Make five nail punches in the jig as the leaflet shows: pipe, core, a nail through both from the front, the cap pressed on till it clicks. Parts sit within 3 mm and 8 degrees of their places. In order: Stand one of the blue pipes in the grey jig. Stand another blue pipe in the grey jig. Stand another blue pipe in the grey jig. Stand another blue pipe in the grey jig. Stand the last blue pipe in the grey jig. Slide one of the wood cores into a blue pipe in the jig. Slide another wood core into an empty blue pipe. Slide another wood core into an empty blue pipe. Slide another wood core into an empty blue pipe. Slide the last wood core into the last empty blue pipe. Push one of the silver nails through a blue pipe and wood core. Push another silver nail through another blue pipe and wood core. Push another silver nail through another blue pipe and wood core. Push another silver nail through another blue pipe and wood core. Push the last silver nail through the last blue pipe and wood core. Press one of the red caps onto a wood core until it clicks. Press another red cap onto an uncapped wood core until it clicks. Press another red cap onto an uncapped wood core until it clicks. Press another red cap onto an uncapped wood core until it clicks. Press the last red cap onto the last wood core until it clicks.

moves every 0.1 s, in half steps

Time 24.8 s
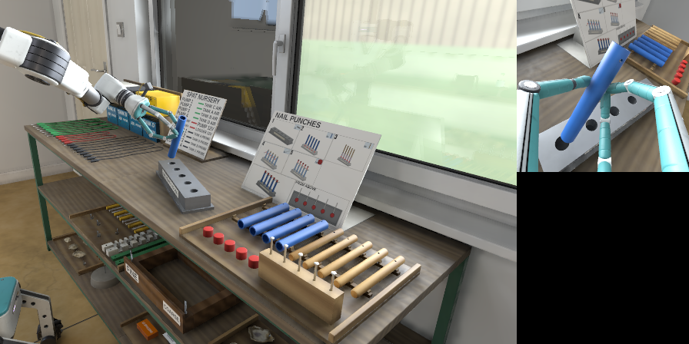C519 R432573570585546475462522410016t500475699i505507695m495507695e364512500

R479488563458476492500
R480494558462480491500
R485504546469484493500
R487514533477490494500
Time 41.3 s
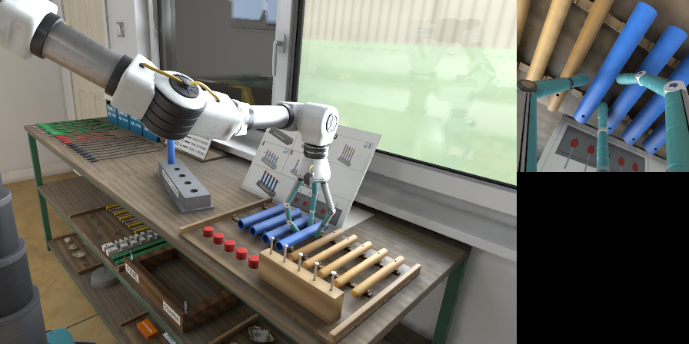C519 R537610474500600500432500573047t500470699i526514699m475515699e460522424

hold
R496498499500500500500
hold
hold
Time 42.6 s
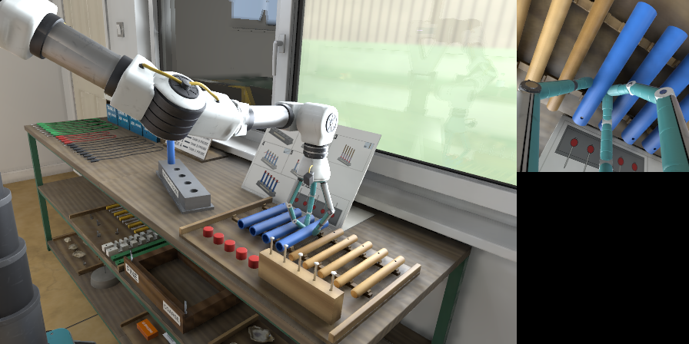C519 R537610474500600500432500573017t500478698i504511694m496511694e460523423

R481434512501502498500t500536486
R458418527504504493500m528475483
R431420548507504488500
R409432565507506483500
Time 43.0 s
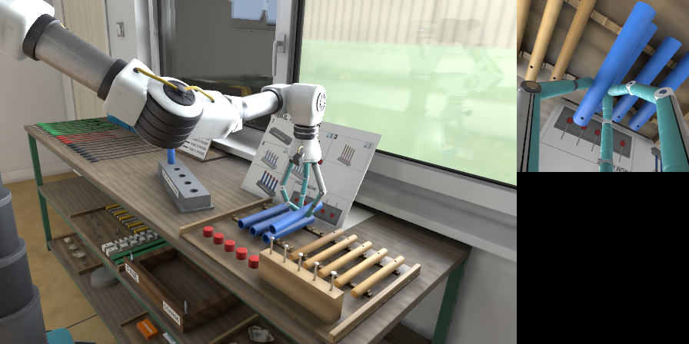C519 R531597479505600502433502574017t500478698i504511695m497511694e460524415

R394448578511508480500
R388462585511510480500e472540471
R385468588513510479500
R383472588513510481500i471475482
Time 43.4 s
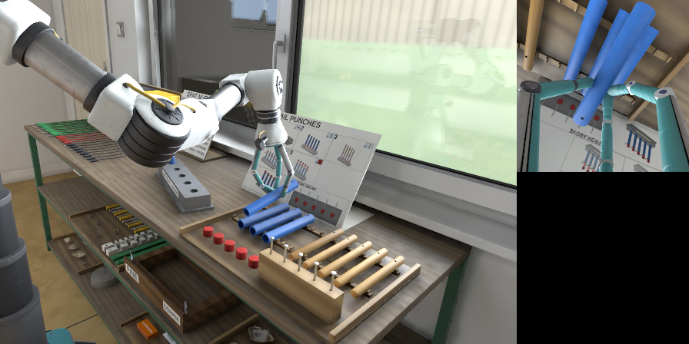C519 R514591493518598508437505578017t500478698i504511695m497511694e456531409

R381474589513508481500
R383474588514508479500
R383474588514508479500
R383474588514508479500
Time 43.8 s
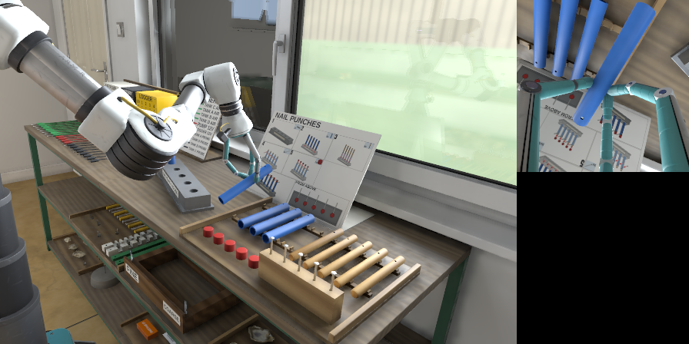C519 R496587508530594514442506581017t500478698i504511695m496511694e450538412

R385472588514510479500
R385474588514510479500
R385474590515508481500
R383476588515508481500
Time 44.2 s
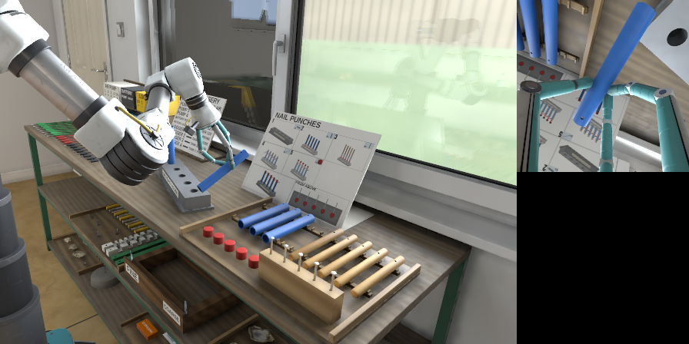C519 R479583523541589520447506584017t500478698i504511695m496511694e443544421

R383480588515508481500
R383480588516508478500
R383482590516508478500
R383482590516508478500
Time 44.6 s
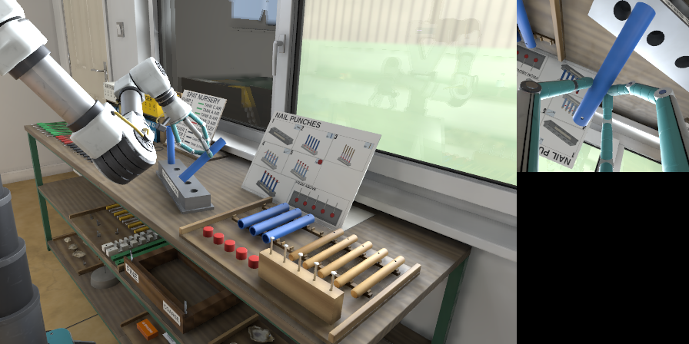C519 R461580538552582525451504587017t500478698i504511695m497511694e434549433

R387488587517508480500
R392494583517506480500
R405498573514504483500
R422502559512504486500
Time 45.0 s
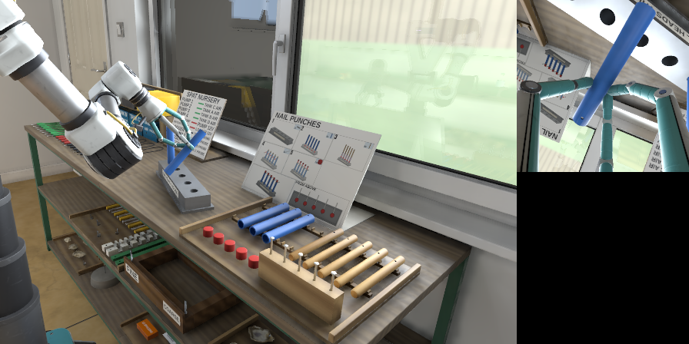C519 R445578551561573530455502589017t500478698i504511695m497511694e424552446

R445502540
R469502522
hold
R494498502502500499500
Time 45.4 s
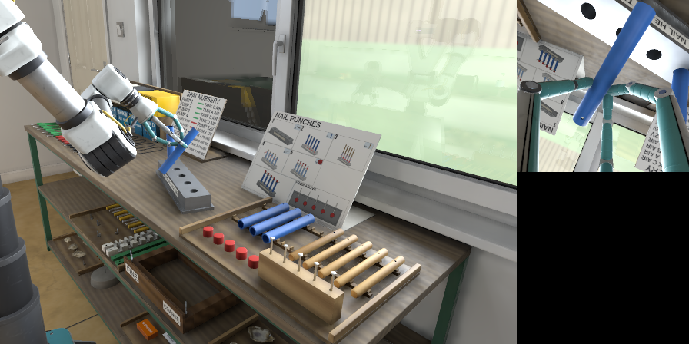C519 R440579555563571531456500590017t500478698i504511695m497511694e419553450

hold
Rm527474483
R497498503
R495492510502502493500
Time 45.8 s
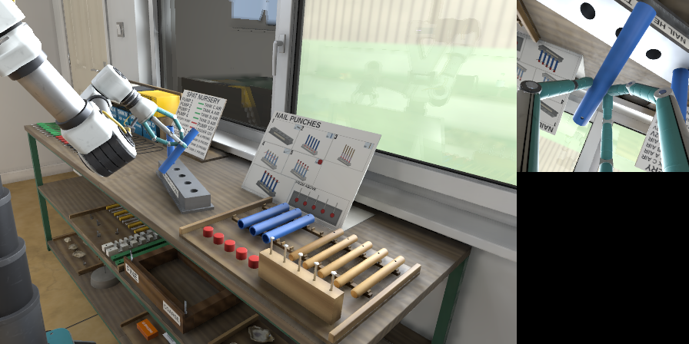C519 R440579555564571531456500590017t500478698i504511695m496511695e419553450

R492484521504504486500
R486478536508506477500
R483476547510508470500
R482478556512508465500t500535487i472475482m526474483
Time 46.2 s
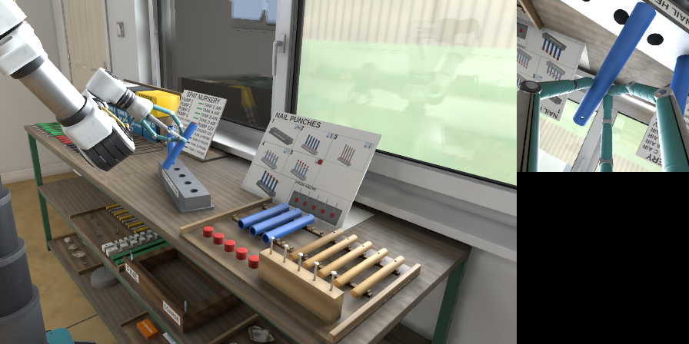C519 R439575561573561531459502591017t500478698i504511695m496511695e417551455

R480482558514508462500
R480490556514508462500
R482496551513508467500
R485506540511506474500
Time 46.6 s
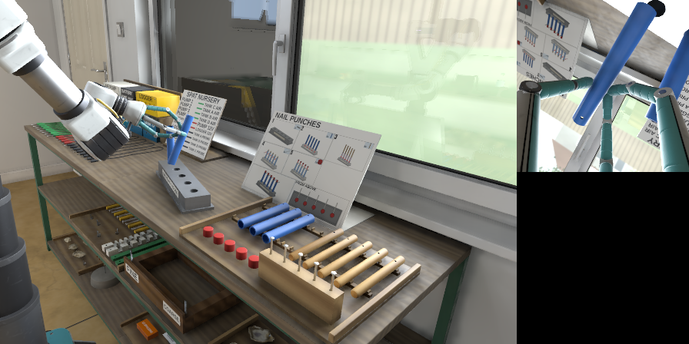C519 R437573570585542531465502594017t500478698i504510695m496510695e411549464

R490514528507502481500
R494514514
R497508505503500495500t500534487i473476483
hold
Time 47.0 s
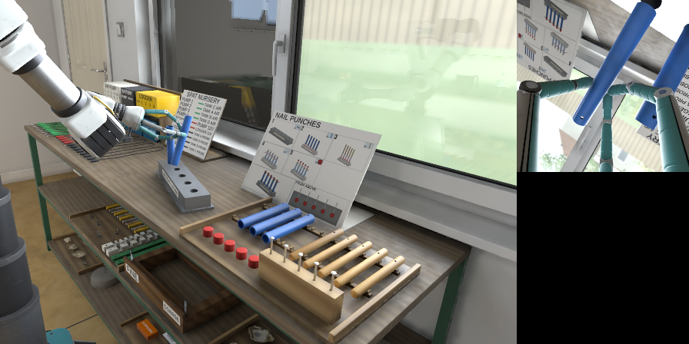C519 R436574573588536531466502594017t500478698i504510695m496510695e407548467

hold
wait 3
R498500499
Rt500535487i472475482
hold
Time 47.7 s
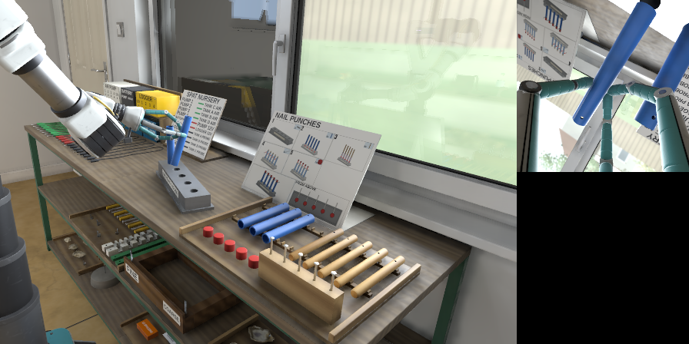C519 R436575573588536531466502594017t500478698i504510695m496510695e407548467

R500500500
hold
hold
hold
R496504501499504498500t500534487i473476482m525474483
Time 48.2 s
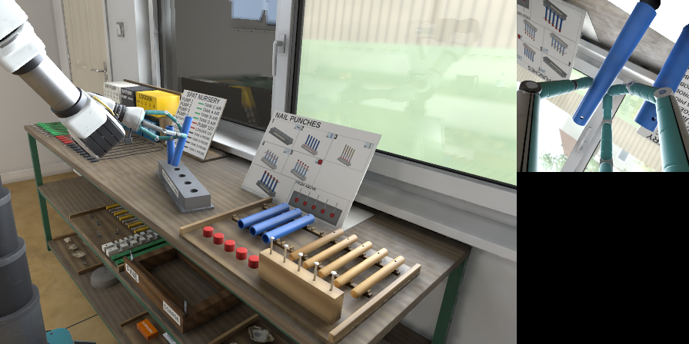C519 R437575573588536531466502594017t500478698i504510695m496510695e407548467

R496510501498506494500
R494514502498506494500
R496514501t500535487i472475482m526474483e493494511
R498510501t500536486i472476483m528476483
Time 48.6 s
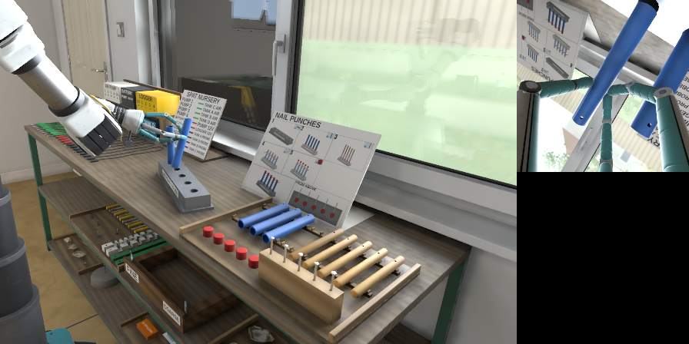C519 R436577573590534528468504595017t500478698i504510695m496510695e405547469

R500508500
R501506502
R502504501
R503502503t500535487i473476483m526476484
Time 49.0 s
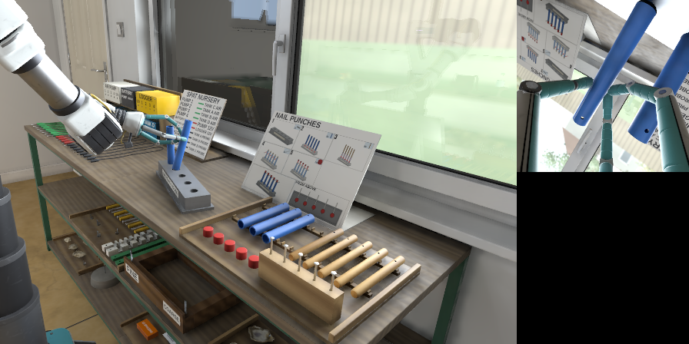C519 R437578573590534528469504595017t500478698i504511695m497511695e405547469

R502502501503500495500
R493504498507500488500
R481508491511500480500t500534487i474477484m525477484
R468514485515500473500
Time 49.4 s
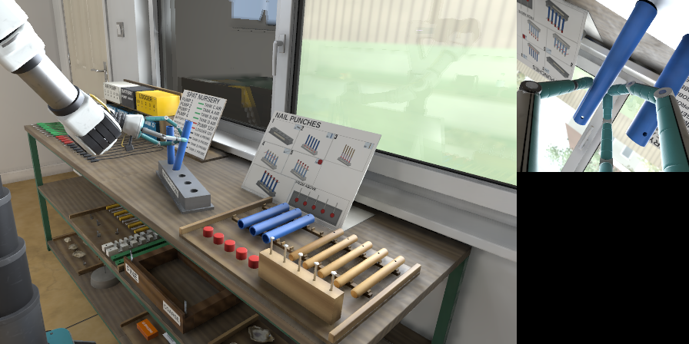C519 R436579573591528529469503595017t500478698i504511695m496511695e404547469

R463522480515500468500
R461532481517500466500
R463538482513500469500
R475540487510500478500
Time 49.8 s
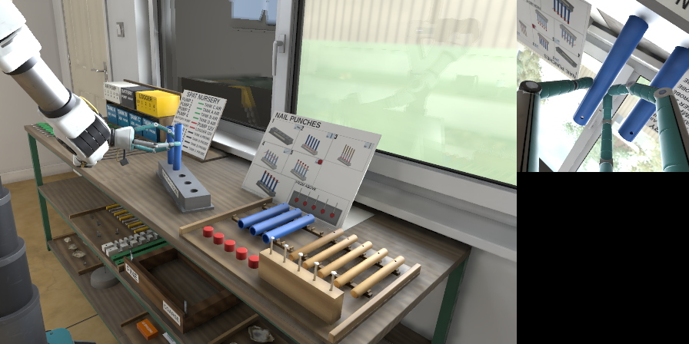C519 R431582570595509531469500595017t500478698i504511695m496511695e397549469

R485534492
R495524497
R498518499
hold
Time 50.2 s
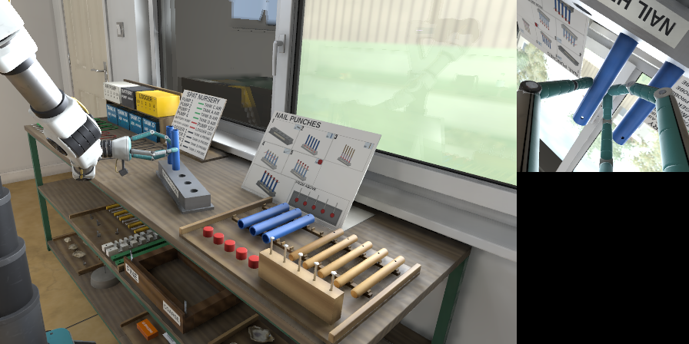C519 R430587569595503531469499595017t500478698i504511695m496511695e391550470

hold
hold
hold
Rt500517495i486488493m513488493
Rt500499500i500500501m501500500
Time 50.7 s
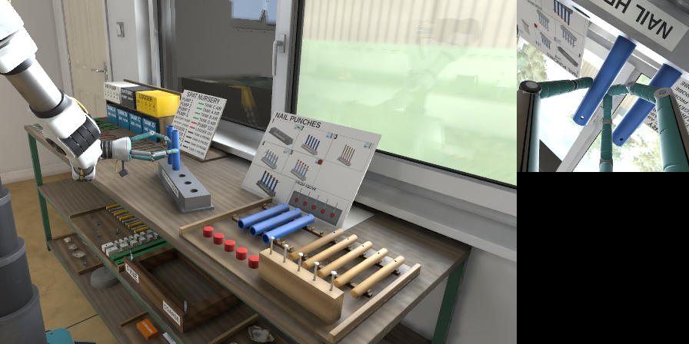C519 R430588569595503531469499595018t500478698i504511695m496511695e391550470

Ri501500500m499500500
Rt500499500i501501500m499501500
Rt500499500i502500500m499500500
Rt500498500i502501500m499501500
Rt500491500i516505502m485505502
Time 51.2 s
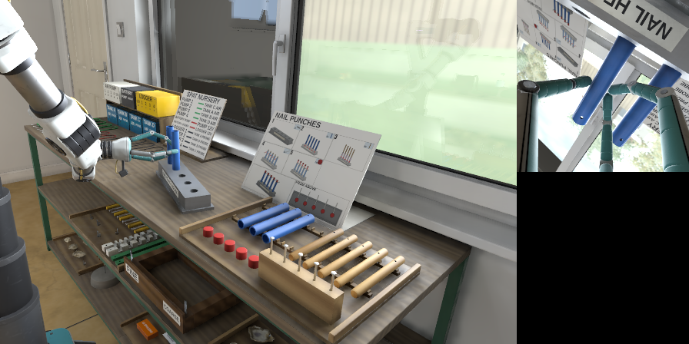C519 R429588569595504531469499595023t500474698i507512696m494512695e391550470

Rt500490501i519505503m481505503
R498498501t500494501i516503503m484503503
Rt500500501i508500502m492500502
R484496496t500503500
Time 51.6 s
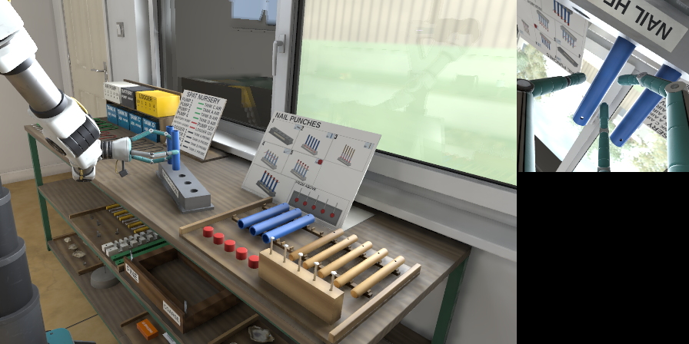C519 R430588569595504531469499595050t500466699i526516699m475516699e391550470

R463494488m498500500
R449474478499500502500t500501500i501500500m499500500
R449442470497500505500
R469408466496500507500
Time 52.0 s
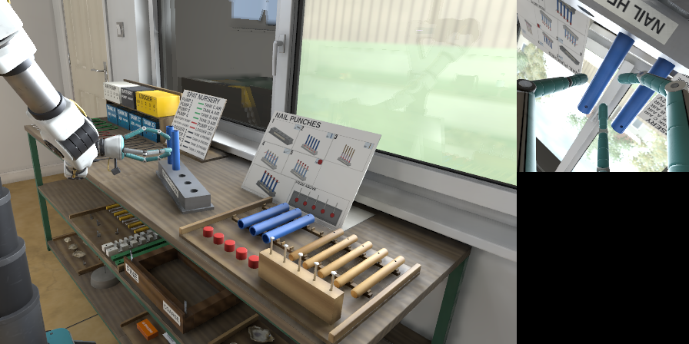C519 R423585567595505531469500595051t500468699i527516699m473516699e391551468

R494382466494500508500e554516458
R522374464491500513500e544524447
R548376458488500516500e526532435
R571402445486500521500e524534428
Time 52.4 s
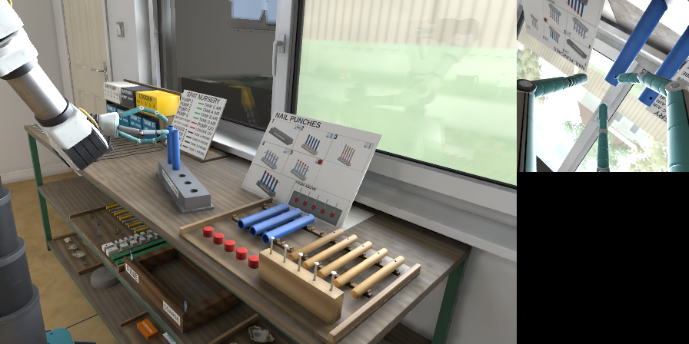C519 R423569562594513531468501595051t500468699i527516699m473516699e399555460

R592444432480500525500
R606486424478498530500
R611514420476498532500
R611526418477496534500
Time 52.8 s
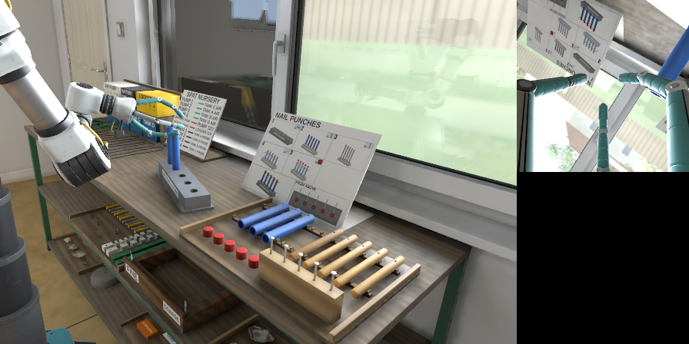C519 R440562550589534530466508594051t500468699i527516699m473516699e406559447

R609532419478496536500e560504421
R609534419476494537500e561498425
R610534420476494537500e560492429
R610536422476494537500e559488432
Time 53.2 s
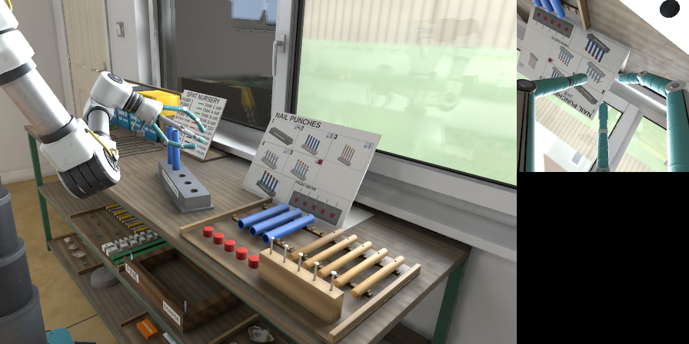C519 R458570536579555526461513591051t500468699i527516699m473516699e416560434

R608534423478494536500e558484436
R610534422478492538500
R610534422478492538500
R610534422478490538500
